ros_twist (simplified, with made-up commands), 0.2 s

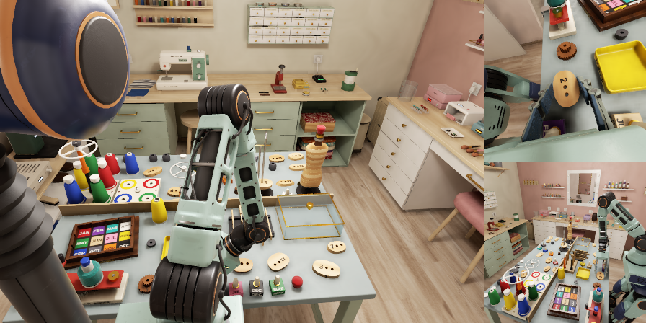R 253 36 883, -7 71 -70, 99 10 0, 57. Base. Camera -282 -54 1683, 82 -9 -57, -9 -100 3

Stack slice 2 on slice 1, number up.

twist: {linear: {x: 0.010, y: -0.006, z: 0.103}, angular: {x: -0.02, y: 0.00, z: 0.10}}
gripper: {position: 0.047}
cmd_vel: {linear: {x: 0.000, y: 0.000}, angular: {z: 0.00}}
